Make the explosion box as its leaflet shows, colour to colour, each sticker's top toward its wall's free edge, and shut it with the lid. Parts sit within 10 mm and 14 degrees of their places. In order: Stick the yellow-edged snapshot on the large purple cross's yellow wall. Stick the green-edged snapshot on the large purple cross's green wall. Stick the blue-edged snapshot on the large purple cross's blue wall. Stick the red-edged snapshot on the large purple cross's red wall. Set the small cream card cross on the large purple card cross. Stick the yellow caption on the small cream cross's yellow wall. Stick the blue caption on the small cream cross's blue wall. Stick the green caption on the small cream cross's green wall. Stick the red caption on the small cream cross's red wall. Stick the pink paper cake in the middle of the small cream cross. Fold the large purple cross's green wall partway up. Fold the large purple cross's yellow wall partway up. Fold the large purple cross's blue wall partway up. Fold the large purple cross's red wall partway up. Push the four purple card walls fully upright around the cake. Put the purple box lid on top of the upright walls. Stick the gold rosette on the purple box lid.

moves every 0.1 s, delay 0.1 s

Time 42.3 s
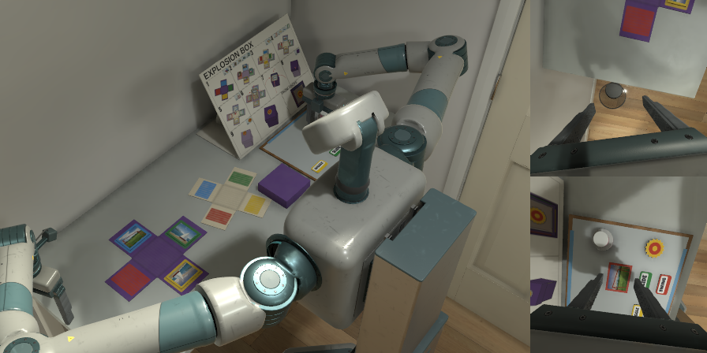C547 R543857624500600500577500436072e622764606 L372834449500600500594500467110e404751372

R500509499
R501504499500500500475
hold
hold
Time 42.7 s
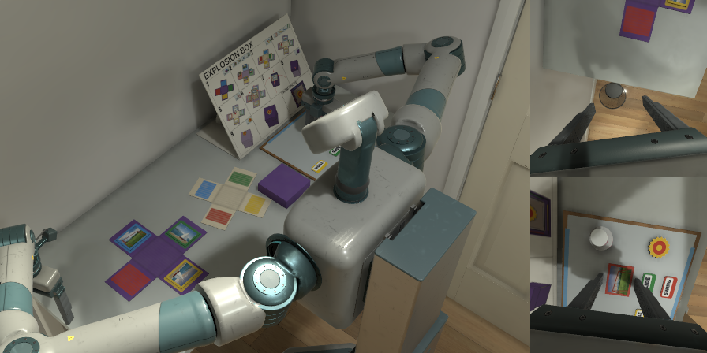C547 R543859624500600500577499436057e622764606 L372834449500600500594500467110e404751372

hold
R500498499
R500489499
R499478498
R493463492500497500500
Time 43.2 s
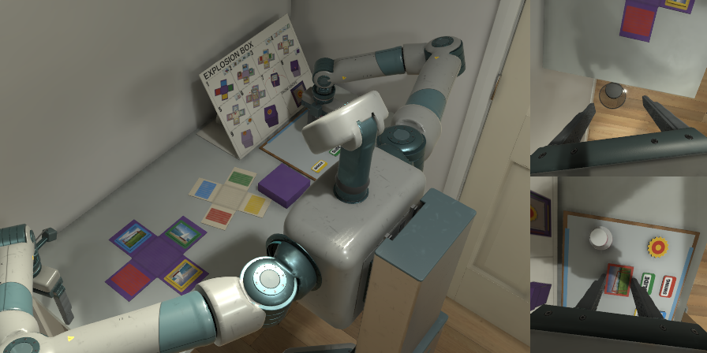C547 R543855624500600500577500436057e622764606 L372834449500600499594500467110e404751372

R485456484500494500500
R472462471500490500500e481490509
R461476459500487500500
R451489449499483500500
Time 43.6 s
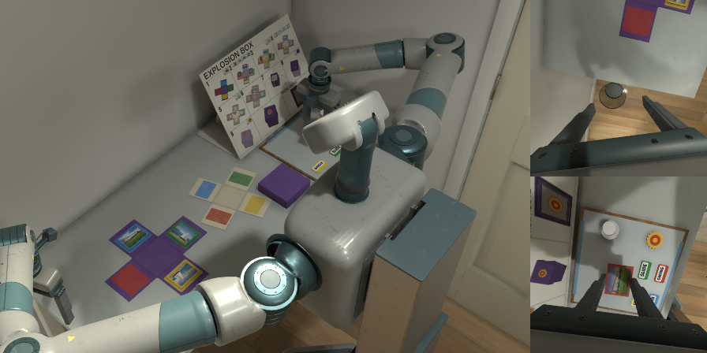C547 R535844616500600500583500444057e618761607 L372834449500600500594500467110e404751372

R446496444499481500500
R444498442499480500500
R444499441500481500500e428502515
R444499441500481500500e425501512
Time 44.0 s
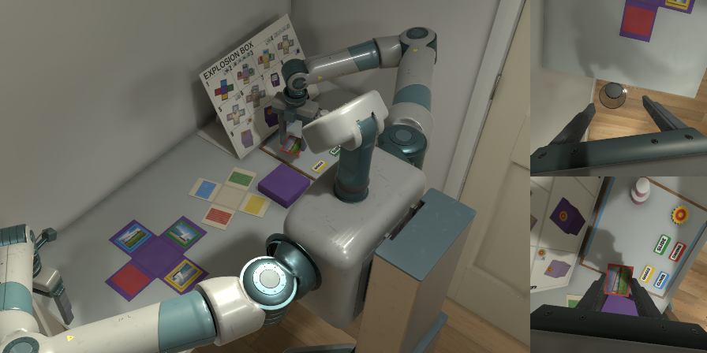C547 R516843597501600500593499464057e598762613 L372834449500600499594500467110e404751372

R443499441500481500500e421501508
R443499441499480501500e418501502
R443499441499480501500e417501497
R444499441499480501500
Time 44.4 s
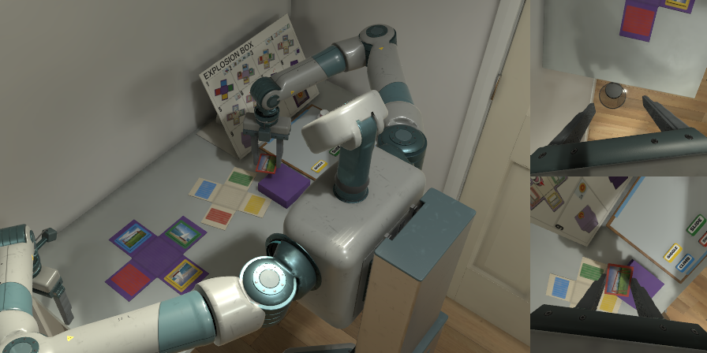C547 R494843575501600500599499489057e571761615 L372834449500600499594500467110e404751372

R444499441500480501500
R443499441500480501500
R443499442500481501500e418503474
R444499442499481500500e421502469
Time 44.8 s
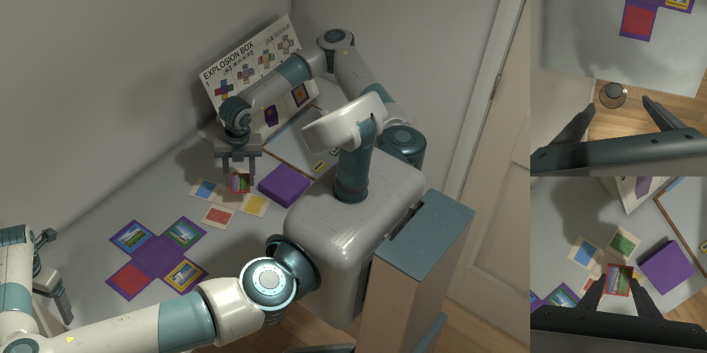C547 R477843558501600500600499510057e542763609 L372834449500600500594500467110e404751371

R444499442499481501500e426502465
R444500442499480501500e427503459
R444499442500480501500
R444499442500480501500
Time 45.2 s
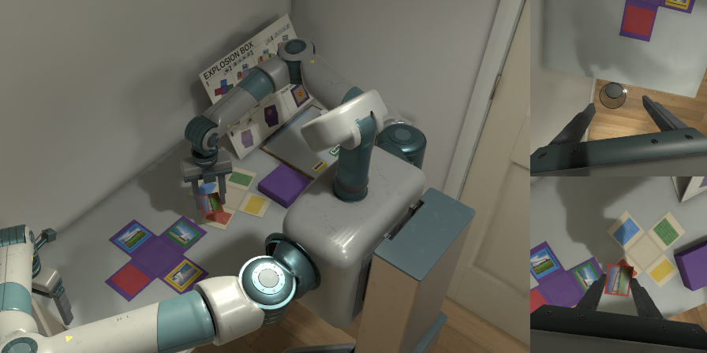C547 R454844536502600500594499535057e517763596 L372834449500600500594500467110e404751372

R444498442500480501500
R444499442500481501500
R444499442500481502500
R444499442500481502500
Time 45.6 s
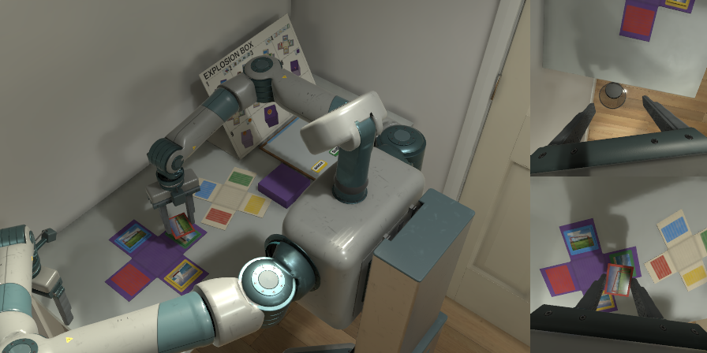C547 R435843516502600500583498556057e496764577 L372834449500600500594500467110e404751371

R444499443500480502500
R446500445500481501500
R450502450499483501500
R459513459499486502500
